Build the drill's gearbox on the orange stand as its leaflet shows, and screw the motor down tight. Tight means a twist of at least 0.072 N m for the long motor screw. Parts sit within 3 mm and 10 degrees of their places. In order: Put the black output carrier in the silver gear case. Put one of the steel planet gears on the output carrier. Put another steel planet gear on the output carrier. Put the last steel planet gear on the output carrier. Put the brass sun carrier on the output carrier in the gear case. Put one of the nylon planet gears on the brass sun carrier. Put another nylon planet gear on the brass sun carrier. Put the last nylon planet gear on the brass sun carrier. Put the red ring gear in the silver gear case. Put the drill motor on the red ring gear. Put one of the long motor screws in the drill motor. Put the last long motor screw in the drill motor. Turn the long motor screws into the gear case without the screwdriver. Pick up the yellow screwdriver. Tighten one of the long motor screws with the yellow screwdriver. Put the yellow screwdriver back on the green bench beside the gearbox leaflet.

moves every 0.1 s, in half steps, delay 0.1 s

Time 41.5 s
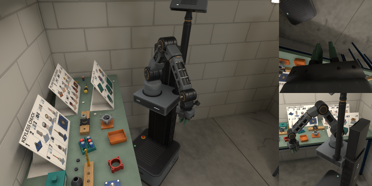C532 R572692465502600501573500432021e543591529

B560504576
B558504572
B553503566
B547503558
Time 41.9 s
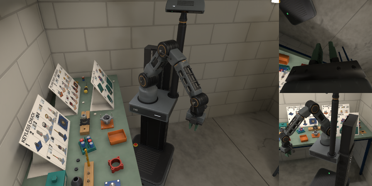C532 R583692454501600502586500449021e541591510

B537502547
B526501533
B516501518
R498500500
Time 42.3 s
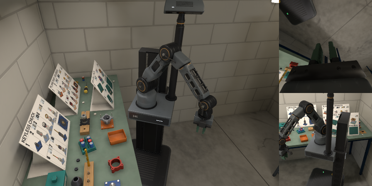C532 R591692449501600502592500461021e543591498

R498500500
hold
hold
hold
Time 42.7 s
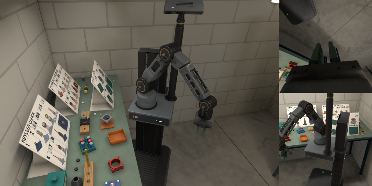C532 R591692449501600502592500461021e543591497

hold
R488484501500502500500 B500500500
R472470500500504500511
R440476498500508500500
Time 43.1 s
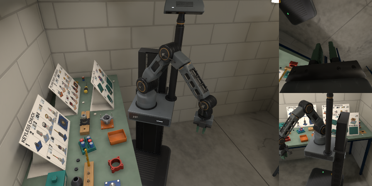C532 R590690449501600502592500460021e542591497

R410494497500512500500
R385502496500516500500
R373502497500518502500
R367504498500520502500
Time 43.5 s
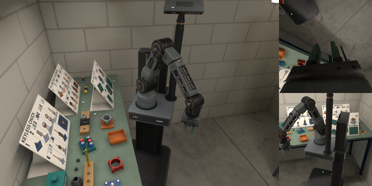C532 R567688448501600502587500450032e529585502

R365506496498520502500
R367506496498520502500
R365508496500520502500
R367508496500520502500
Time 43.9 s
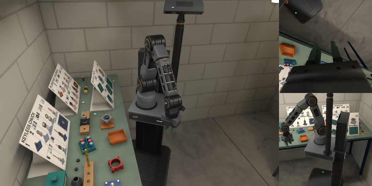C532 R542689447501600501580499440032e522583506

R365510494500520502500
R365510496500520502500
R363510496500520502500
R367512494498520502500
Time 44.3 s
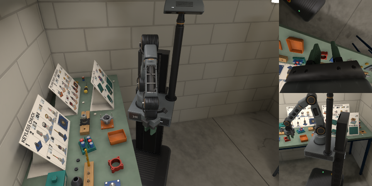C532 R515691446501600501570500429032e515582507

R365512492498520502500
R367514492500520502500
R365516492500520502500
R365518490500520504500
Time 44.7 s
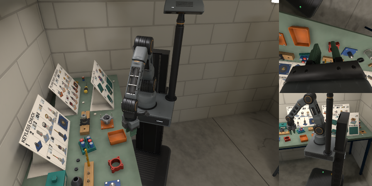C532 R484694444502600500558499418032e504584501

R367522488500520504500
R368526483500520502500
R368532479500520502500
R370538475500518502500
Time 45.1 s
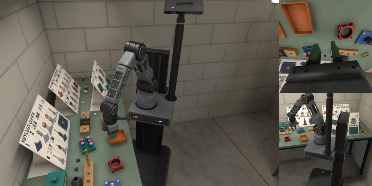C532 R460699442501600500547500412032e494589495

R374544473500518502500
R379548469498520502500
R383554466498520502500
R389558462500518502500
